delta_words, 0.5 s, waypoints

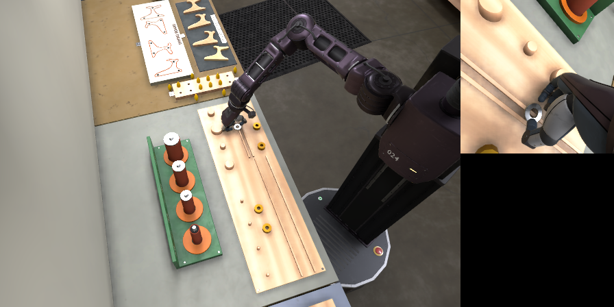R 32 1021 749, 38 91 15, -88 41 -25, 19, tips 14 17 91, 14 60 90, 5 37 62, -8 34 55, -18 33 50. Base. Camera 1028, 1 85 52, 100 -1 0

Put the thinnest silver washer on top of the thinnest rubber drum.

R left 4 up 20 tipaway 0 open 4t500500500i499506502m500500500r500500499l500500500 B500500500
